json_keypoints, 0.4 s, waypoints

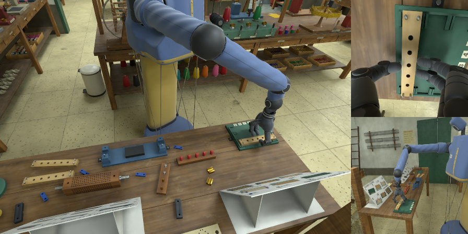R 810 30 36, 1 1 -100, -92 40 -1, 33, tips 0 -30 159, 15 26 160, -15 26 160. Base. Camera 1098 -800 880, -57 45 -68, 60 80 2
{"arm": {"points": [809.0, 29.1, 156.4, 834.8, 19.4, 36.6, 786.1, 40.5, 36.2], "thumb": [0.0, -29.6, 158.5], "index": [15.2, 26.0, 160.1], "middle": [-15.2, 25.9, 160.1]}, "base": [0.0, 0.0, 0.000]}

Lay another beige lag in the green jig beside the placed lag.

{"arm": {"points": [809.4, 28.5, 170.7, 835.7, 18.7, 50.9, 786.0, 40.2, 50.5], "thumb": [0.0, -28.9, 158.5], "index": [15.2, 27.5, 160.1], "middle": [-15.2, 27.5, 160.1]}, "base": [-0.1, 0.1, 0.000]}
